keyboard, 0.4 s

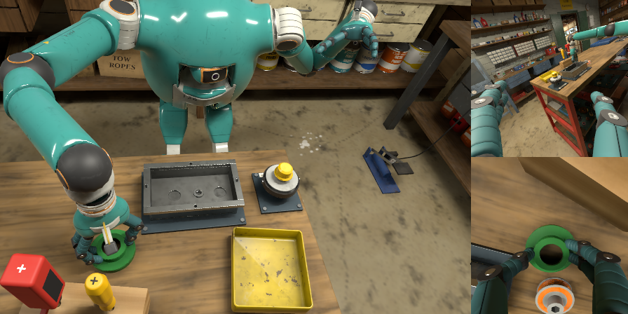R -161 635 280, 3 100 -6, -87 0 -49, 46, tips 0 -30 145, 12 31 146, -12 34 147. L 372 468 816, -44 7 -89, -82 37 43, 126, tips 0 75 145, 12 -74 147, -12 -74 147. Base. Camera 665, 10 76 64, 99 -13 0

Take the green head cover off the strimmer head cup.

R> z13 thumb 0 -43 16 index 0 37 10 middle 0 39 10
